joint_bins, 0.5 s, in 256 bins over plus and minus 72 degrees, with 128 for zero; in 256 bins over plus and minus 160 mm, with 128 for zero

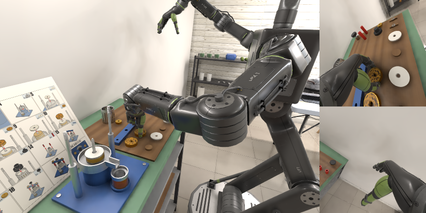R joints 118 43 -84 87 -96 89 -137, 548 -221 415, 0 0 -100, 100 0 0, 96, tips 15 -12 123, 21 106 124, 4 106 125, -13 107 122, -28 104 102. L joints 50 60 -62 92 95 -53 -41, 484 268 23, -1 0 -100, -50 87 0, 43, tips 15 -16 124, 23 -74 125, 7 -74 125, -10 -40 62, -21 -40 56. Torso joints 455. Base. Camera 193 816 416, 32 -85 -41, -93 -37 4

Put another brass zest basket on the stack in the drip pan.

128 128 128 128 128 128 128 255 128 128 128 128 128 128 128 128 128 128 128 128 128 128 128 140 132 134 136 131 113 138 75 128 128 128 128 128 128 128 128 128 128 128 125 128 128 126 128 128 128 128
